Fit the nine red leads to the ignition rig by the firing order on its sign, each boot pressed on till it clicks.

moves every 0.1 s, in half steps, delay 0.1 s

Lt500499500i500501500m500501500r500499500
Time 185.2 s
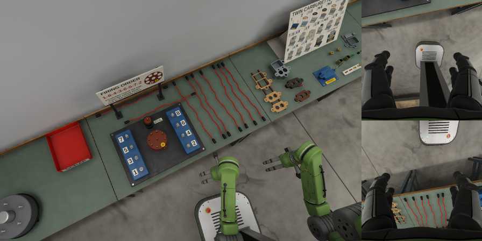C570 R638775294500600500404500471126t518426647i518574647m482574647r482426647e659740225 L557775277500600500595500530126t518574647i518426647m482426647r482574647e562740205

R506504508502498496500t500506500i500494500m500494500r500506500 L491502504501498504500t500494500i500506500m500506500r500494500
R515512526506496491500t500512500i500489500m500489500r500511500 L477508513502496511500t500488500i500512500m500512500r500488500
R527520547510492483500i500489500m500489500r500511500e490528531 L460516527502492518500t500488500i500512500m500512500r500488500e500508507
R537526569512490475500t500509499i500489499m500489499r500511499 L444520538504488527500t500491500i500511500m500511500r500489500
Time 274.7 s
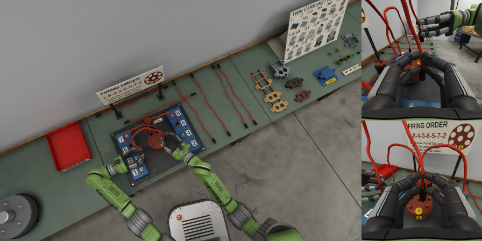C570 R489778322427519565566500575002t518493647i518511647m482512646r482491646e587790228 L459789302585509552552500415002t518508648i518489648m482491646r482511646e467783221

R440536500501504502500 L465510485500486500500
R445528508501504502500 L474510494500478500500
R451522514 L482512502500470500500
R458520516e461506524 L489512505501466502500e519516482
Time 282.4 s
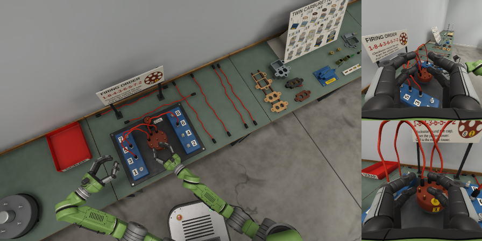C570 R482791312430517569570500571023t518481647i518519647m482519647r482481647e587797223 L437743285559510580580500440022t519519646i518481646m482481647r482519647e463771208

L572468538495496503500
L586484545493494505500
R503498498 L594494550492494506500
L594498550493496507500
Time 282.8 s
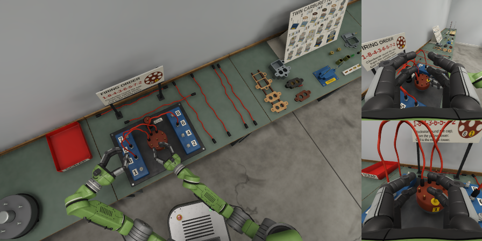C570 R482791312430517569570500571023t518481647i518519647m482519647r482481647e587797223 L452735294557515581582500443022t519519646i518481646m482481647r482519647e470770211

L595500551493496507500
L593500551493494505500
L584500545493496505500
L570500535493496505500
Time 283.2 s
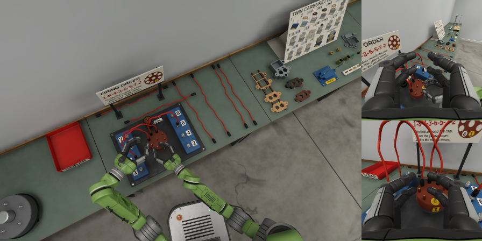C570 R482791312430517569570500571023t518481647i518519647m482519647r482481647e587797223 L472735306553522582584500446022t519519646i518481646m482481647r482519647e480773214

L550498524
L532498515498498501500
L516500506
L508500502
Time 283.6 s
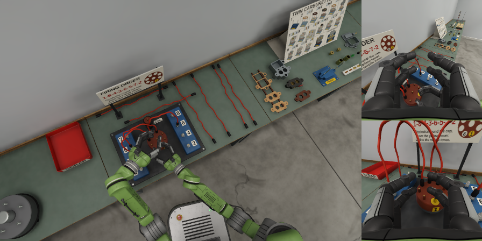C570 R483791312430517569570500571023t518481647i518519647m482519647r482481647e587797223 L483735312550526583585500448022t519519646i518481646m482481647r482519647e485773216

hold
hold
hold
B503494500
B508483500
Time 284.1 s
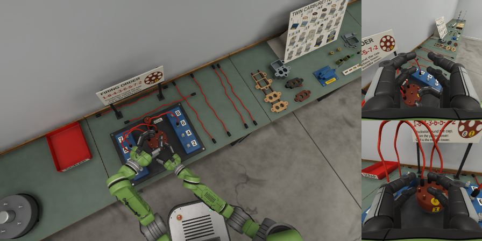C570 R483791312430517569570500571023t518481647i518519647m482519647r482481647e587797223 L484735312550526583585500448022t519519646i518481646m482481647r482519647e485773216

B514471499
B519461498
B523453498
B525447498
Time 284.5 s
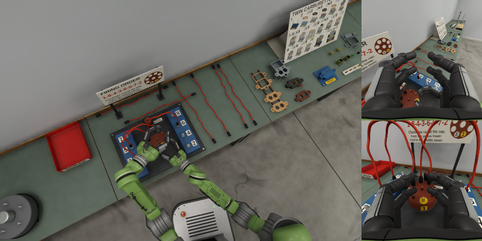C570 R492791319430517569570499571023t518481647i518519647m482519647r482481647e597797231 L493735320551525582585500448022t519519646i518481646m482481647r482519647e495773225

B526445498
B527444499
B525447499
B523453498
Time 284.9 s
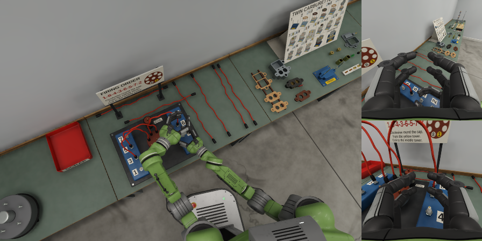C570 R514791337430517570571500571023t518481647i518519647m482519647r482481647e618797248 L516735338551526582585500447022t519519646i518481646m482481647r482519647e516773242

B520460498
B515469499
B509480500
B504491500
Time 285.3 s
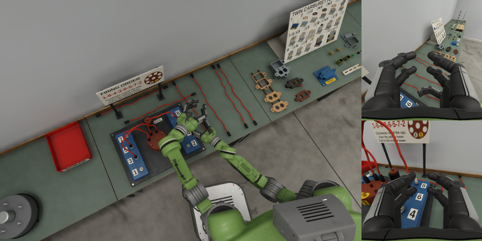C570 R531791351431517570571500570023t518481647i518519647m482519647r482481647e634797260 L533735351551526582585501447022t519519646i518481646m482481647r482519647e532773255

hold
hold
hold
hold
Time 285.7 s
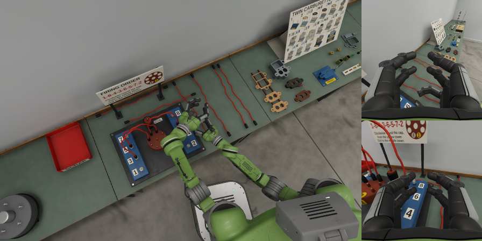C570 R532791351431517570571499571023t518481647i518519647m482519647r482481647e636797262 L534735352551526582585500447022t519519646i518481646m482481647r482519647e534773256

hold
hold
hold
hold
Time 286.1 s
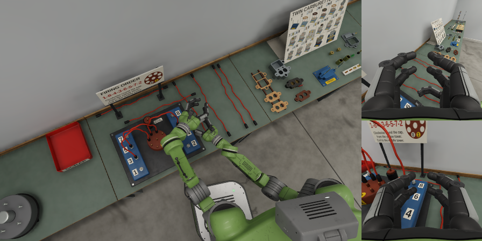C570 R533791352431517570571500570023t518481647i518519647m482519647r482481647e636797262 L534735352551526582585500447022t519519646i518481646m482481647r482519647e534773256

hold
R533504506487504492500t500498500i500502500m500502500r500498500
R565512514476506482500t500493500i500507500m500507500r500493500
R575512514471506479500t500492500i500509500m500509500r500491500
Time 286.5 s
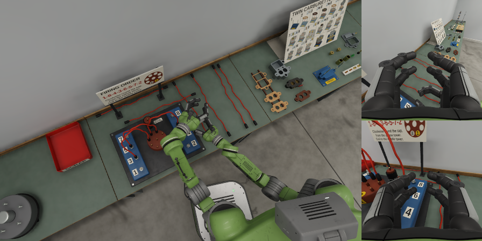C570 R535792352432522570572501569023t518480647i518519647m482519647r482481647e637796261 L534735352551526582585500447022t519519646i518481646m482481647r482519647e534773256

R575512514471506479500i500507500m500507500
R575512514471506479500
R572512514470506477500
R573512515470506477500
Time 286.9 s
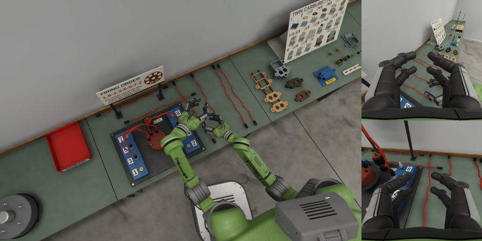C570 R552796355440547565575504566039t518473647i518528647m482527647r482472647e640791261 L534735352551526582585500447022t519519646i518481646m482481647r482519647e534773256

R574512517470508477500
R573514515470508477500
R573514515471508479500
R573514515471506479500e491478537
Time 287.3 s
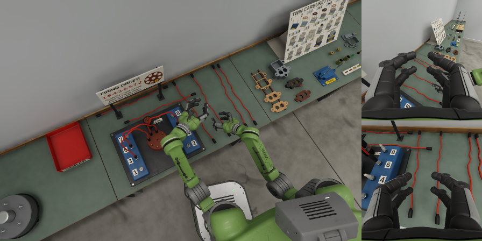C570 R568800359453570554579506561039t518472647i518528647m482528647r482472647e639785266 L534735352551526582585500447022t519519646i518481646m482481647r482519647e534773256

R572514517471506476500e485482546
R572516517471506476500e487480548
R574516517470508477500e489478551
R574514517470508477500
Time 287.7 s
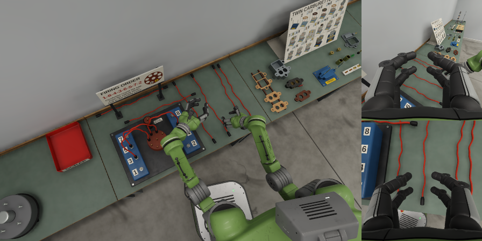C570 R584804362468586539583505556039t518472647i518528647m482528647r482472647e637780275 L534735352551526582585500447022t519519646i518481646m482481647r482519647e534773256

R573514515471506479500
R572516517471506479500
R572516517473506478500
R565524514475506478500
